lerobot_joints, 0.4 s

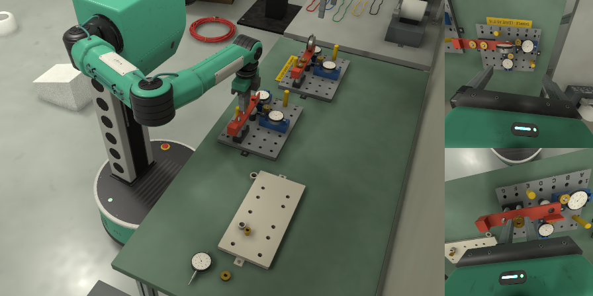R joints 97 23 -96 109 -85 85 -101, 499 -18 145, 0 0 -100, -11 99 0, 25. L joints 104 71 -86 93 96 -107 23, 551 502 272, 0 0 -100, 0 100 0, 110. Torso joints 599. Base. Camera 1019 -975 1028, -38 60 -71, 85 53 0
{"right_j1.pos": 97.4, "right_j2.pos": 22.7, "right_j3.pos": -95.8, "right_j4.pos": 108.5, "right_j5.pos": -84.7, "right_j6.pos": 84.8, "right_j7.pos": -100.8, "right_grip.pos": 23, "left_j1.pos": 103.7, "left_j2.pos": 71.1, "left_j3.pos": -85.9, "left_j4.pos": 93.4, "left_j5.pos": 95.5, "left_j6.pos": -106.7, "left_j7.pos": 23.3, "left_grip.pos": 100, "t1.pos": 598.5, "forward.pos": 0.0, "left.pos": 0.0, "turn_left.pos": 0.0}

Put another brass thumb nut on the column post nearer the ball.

{"right_j1.pos": 97.6, "right_j2.pos": 22.4, "right_j3.pos": -97.2, "right_j4.pos": 108.4, "right_j5.pos": -84.8, "right_j6.pos": 83.5, "right_j7.pos": -101.1, "right_grip.pos": 13, "left_j1.pos": 103.7, "left_j2.pos": 71.1, "left_j3.pos": -86.0, "left_j4.pos": 93.4, "left_j5.pos": 95.5, "left_j6.pos": -106.6, "left_j7.pos": 23.3, "left_grip.pos": 100, "t1.pos": 599.0, "forward.pos": 0.2, "left.pos": 0.1, "turn_left.pos": 0.0}
